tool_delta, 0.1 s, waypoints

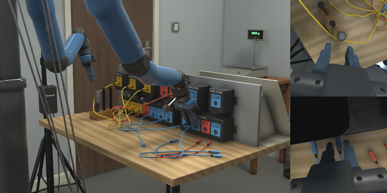R 201 438 1686, 33 90 27, 63 1 -78, 24. L -265 291 2003, 26 96 2, 8 0 -100, 34. Base. Camera 500, 0 19 98, 100 0 0

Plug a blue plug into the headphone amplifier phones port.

R492517460499501500500 L526556525494501521497 B500500500
